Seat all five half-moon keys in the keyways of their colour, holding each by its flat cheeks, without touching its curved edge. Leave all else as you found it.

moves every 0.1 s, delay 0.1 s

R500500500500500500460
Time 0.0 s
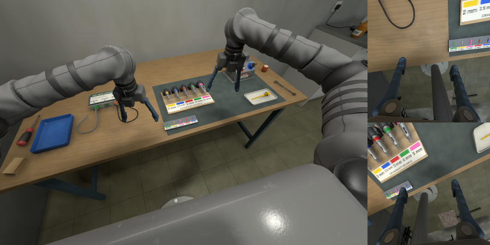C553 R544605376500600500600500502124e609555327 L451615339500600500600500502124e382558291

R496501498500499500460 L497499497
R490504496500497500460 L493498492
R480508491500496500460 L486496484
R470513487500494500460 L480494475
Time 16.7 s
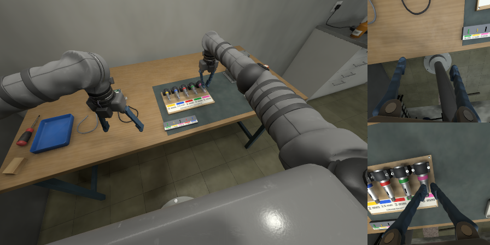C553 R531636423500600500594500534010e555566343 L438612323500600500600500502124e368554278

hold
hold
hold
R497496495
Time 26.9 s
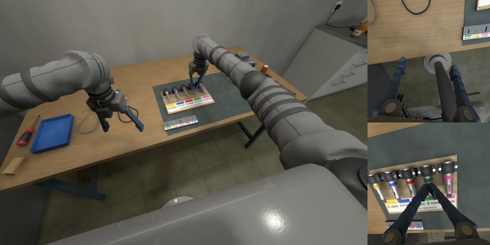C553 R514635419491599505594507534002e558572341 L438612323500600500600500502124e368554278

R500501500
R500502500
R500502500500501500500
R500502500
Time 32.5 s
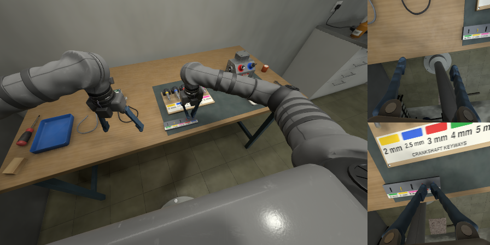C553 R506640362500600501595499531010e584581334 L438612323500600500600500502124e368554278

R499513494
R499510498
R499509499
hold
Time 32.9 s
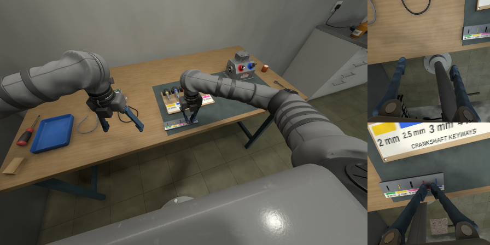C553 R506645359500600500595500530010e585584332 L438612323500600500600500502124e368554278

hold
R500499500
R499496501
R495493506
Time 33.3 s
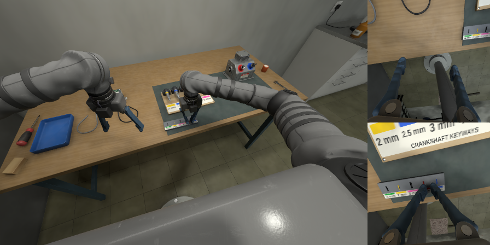C553 R506645359500600500595500530010e585584332 L438611323500600500600500502124e368554278

R491491511
R487494515
R487498515
R490502512
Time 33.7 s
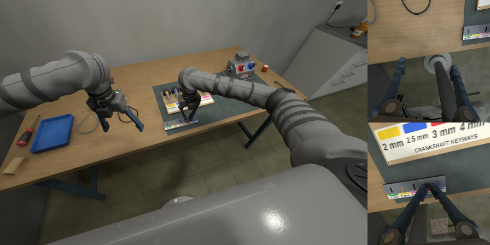C553 R503643362500600500595500530010e581582334 L438612323500600500600500502124e368554278

R494504507
R498504503
hold
R500501500
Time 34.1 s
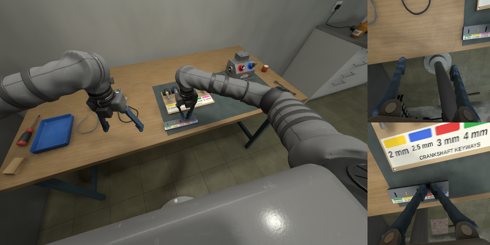C553 R501644364500600500595500530010e579583335 L438611323500600500600500502124e368554278

hold
hold
R500501500500501500500
R501503500500501501500
R501504500
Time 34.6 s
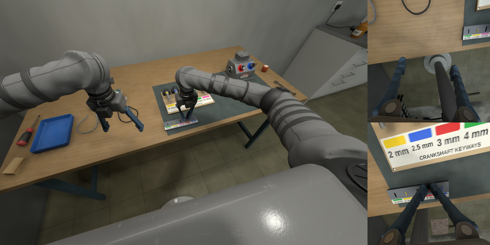C553 R501644364500600500595500530010e579583335 L438612323500600500600500502124e368554278

R501504500
hold
hold
R500501500500500500490
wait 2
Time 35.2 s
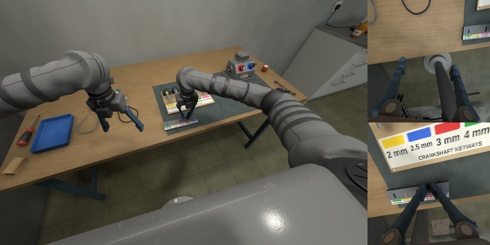C553 R501645364499600500596501529010e579584334 L438612323500600500600500502124e368554278

hold
hold
hold
hold
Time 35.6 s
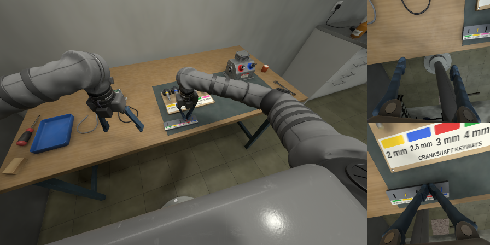C553 R501645364499600500596501529001e579584334 L438611323500600500600500502124e368554278

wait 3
R500499500
R500498500
R500495500
R500492501
R500487504
R500482510501499500500
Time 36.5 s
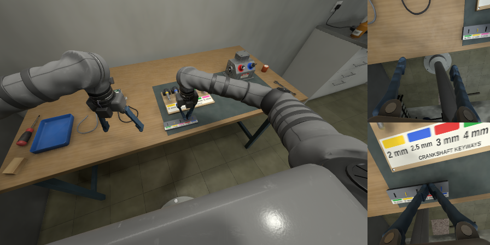C553 R501644365499600500596501529001e580582335 L438612323500600500600500502124e368554278

R500477521
R500475533502499499500e488488508
R499475546502499499500
R499478554503498499500
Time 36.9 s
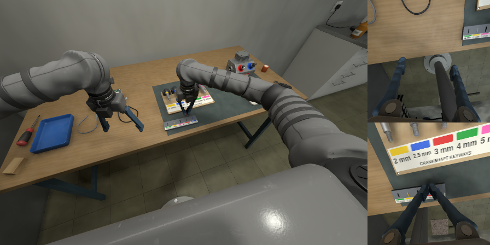C553 R501638370499600501595501530001e578579336 L438612323500600500600500502124e368554278

R500482560
R500487562504498500500
R500491563
R500496562504498500500
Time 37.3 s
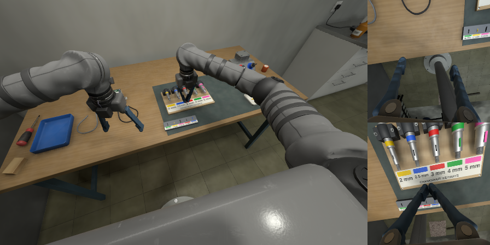C553 R501631391500600503595499532001e566575340 L438612323500600500600500502124e368554278

R500499557504498499500
R501503550505498499500
R500505539
R501507529
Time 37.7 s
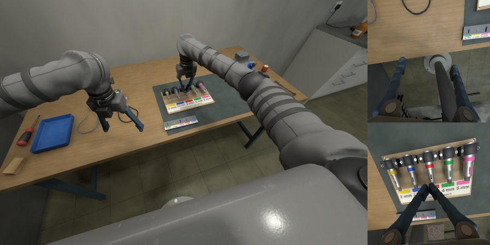C553 R500631408500600506594498534001e553571341 L438612323500600500600500502124e368554278

R500509517
R500510509
R500509503
R500508501501500500500
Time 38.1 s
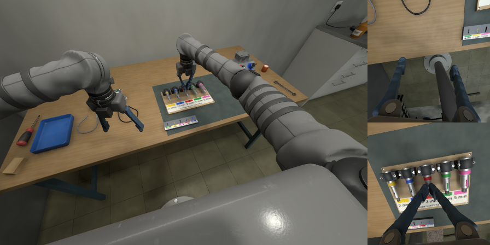C553 R500634414500600508594497534001e549571341 L438611323500600500600500502124e368554278

R500505500
hold
hold
hold
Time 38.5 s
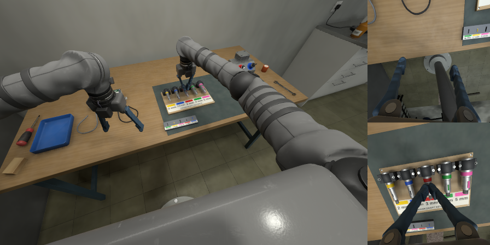C553 R500635414500600508594497534001e549572341 L438612323500600500600500502124e368554278

hold
hold
hold
R500501500500499500500
R500502500500498500500
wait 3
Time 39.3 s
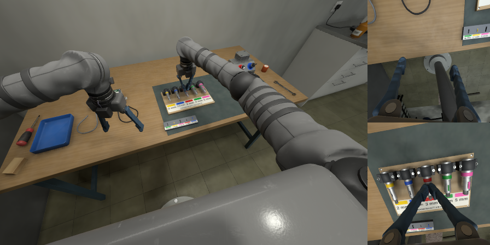C553 R500636414500600508593497536001e550572341 L438612323500600500600500502124e368554278

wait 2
R500500500500501500500
R500500500500502500500
R500501500
R500503500
hold
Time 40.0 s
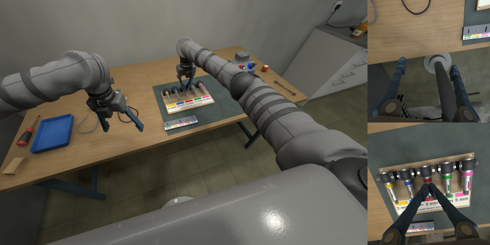C553 R500636414500600508594497534001e549572341 L438612323500600500600500502124e368554278

hold
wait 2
R500501500
R500502500
hold
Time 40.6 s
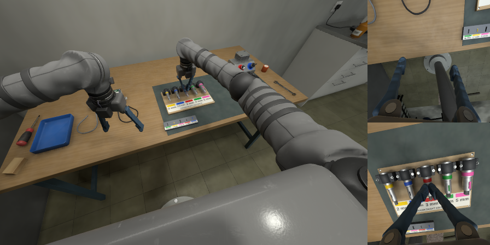C553 R500637414500600508594497534001e549573341 L438612323500600500600500502124e368554278

R500501500500500500510
R500500500500500500504
hold
hold
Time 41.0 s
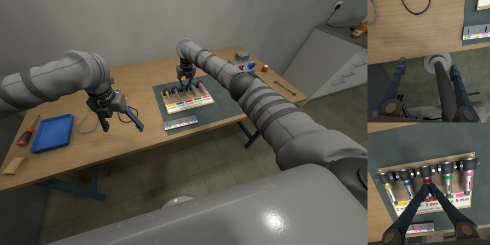C553 R500637414500600508594497534016e549573341 L438612323500600500600500502124e368554278

R500500500
hold
hold
hold
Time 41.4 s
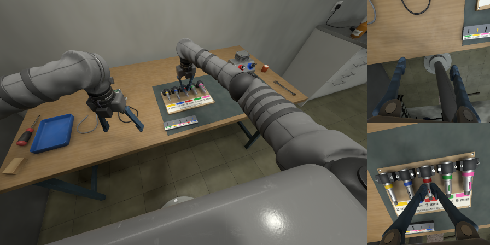C553 R500637414500600508594497534010e549573341 L438612323500600500600500502124e368554278

hold
R500495500
R501491500
R504490499497500500500
R508493497495500500500
R510498495493500500500
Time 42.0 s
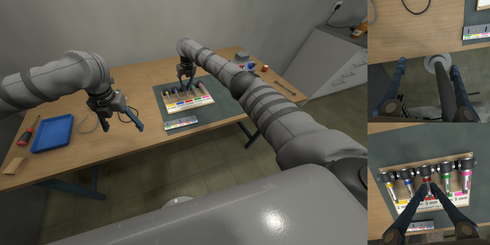C553 R501634414500600506594498534010e549571341 L438612323500600500600500502124e368554278

R510501495493501500500
R507502496
R504502498
R502503500
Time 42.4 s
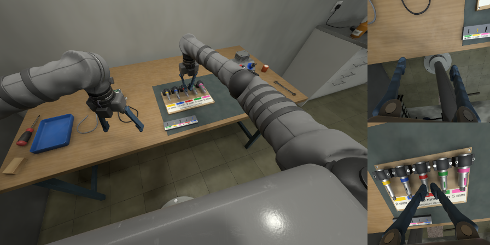C553 R504635412500600500594500534010e548570341 L438612323500600500600500502124e368554278

R501504501
R500506501
R499506501
hold
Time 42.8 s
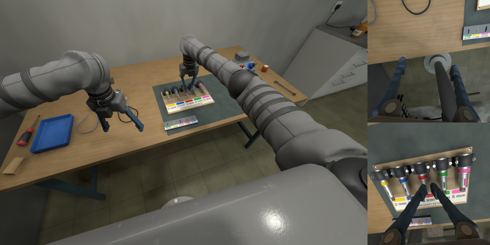C553 R504636413500600500594500533010e548571341 L438612323500600500600500502124e368554278

hold
R500498500
R500495500
hold
hold
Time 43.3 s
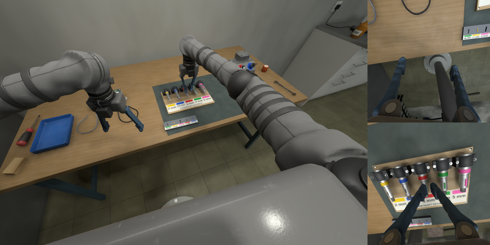C553 R504636413500600500594500534010e547570341 L438612323500600500600500502124e368554278

R500498501
hold
hold
R500500500
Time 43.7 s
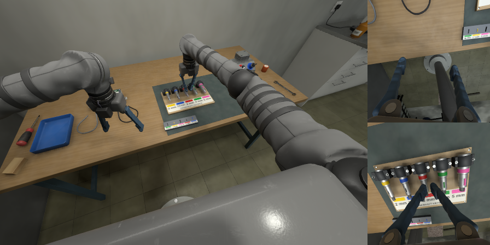C553 R504635413500600500594500533010e547570341 L438612323500600500600500502124e368554278

R501497497
R502493492
R503489482
R506488469500501500500
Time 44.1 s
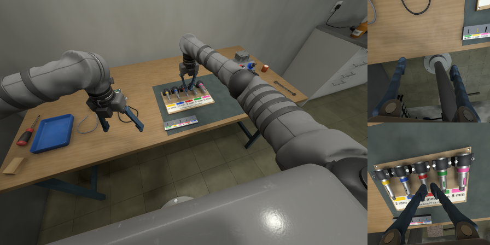C553 R504634412500600500594500533010e549571341 L438612323500600500600500502124e368554278

R509491455
R512496443499501500500
R513502435499501500500
R514507432498502500500
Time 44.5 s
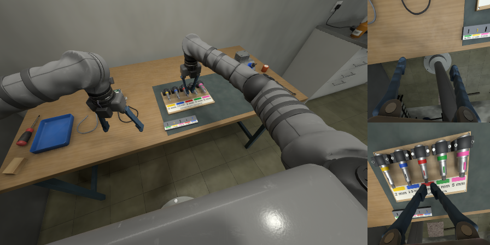C553 R507631398500600502595499532010e570576339 L438612323500600500600500502124e368554278

R514512431
R514516432
R512521437498501500500
R510523446498501500500
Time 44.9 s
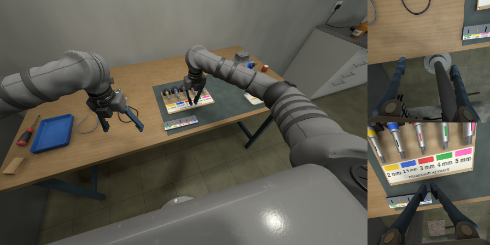C553 R512634376500600502595499531010e585579334 L438612323500600500600500502124e368554278

R508523458
R506521470498501500500
R504518482
R502515490
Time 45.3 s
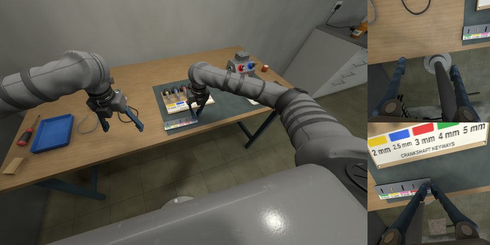C553 R514641363500600501595500530010e591582330 L438612323500600500600500502124e368554278

R500512496
R500510499e499509497
R500508500
hold
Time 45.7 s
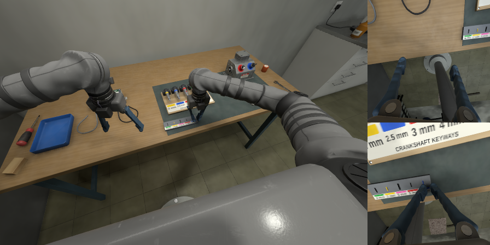C553 R514645362500600500596500530010e591584330 L438612323500600500600500502124e368554278

R500501500
R500497500
R498494503
R493491508
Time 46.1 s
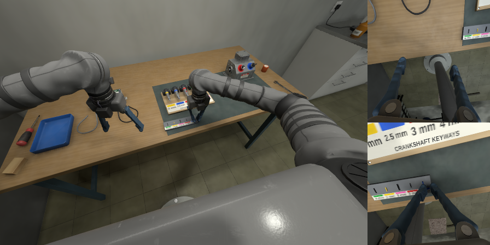C553 R514645362500600500595500530010e591584330 L438612323500600500600500502124e368554278

R488492513
R485496516
R488501514
R492504509
